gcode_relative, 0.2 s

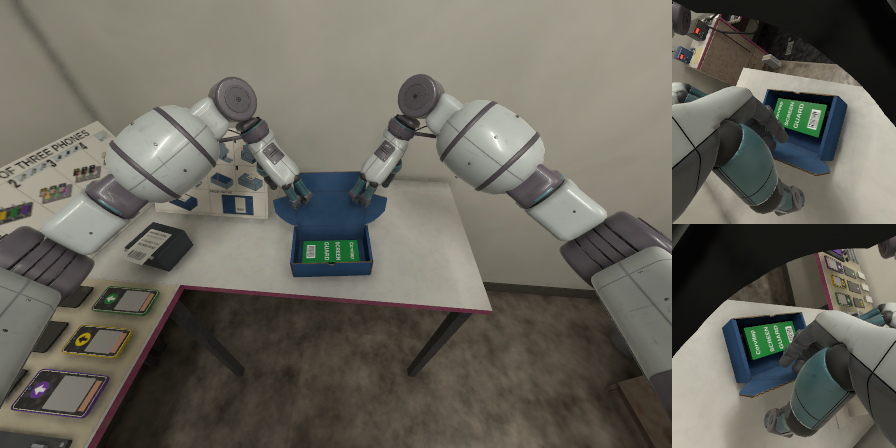R 723 -130 204, 33 -1 -94, -59 77 -22, 65, tips 22 16 153, 30 100 155, 6 102 154. L 721 117 205, 33 0 -94, 59 78 21, 67, tips 22 -13 154, 30 -101 155, 6 -101 155. Base. Head -2 47. Camera 181 -3 651, 69 -2 -73, -3 -100 0

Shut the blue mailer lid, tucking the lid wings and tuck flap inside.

T1 G91 G1 X-0.6 Y4.5 Z-15.0 A0.5 B0.0 C-0.5 S56.3
T1 M100 (thumb) 0.0 -2.3 0.0
T1 M100 (index) 0.0 0.9 0.0
T1 M100 (middle) 0.0 -1.9 0.0
T2 G91 G1 X0.1 Y-2.9 Z-16.1 A0.0 B0.1 C0.3 S59.8
T2 M100 (thumb) 0.0 -1.5 0.0
T2 M100 (index) 0.0 0.2 0.0
T2 M100 (middle) 0.0 1.8 0.0
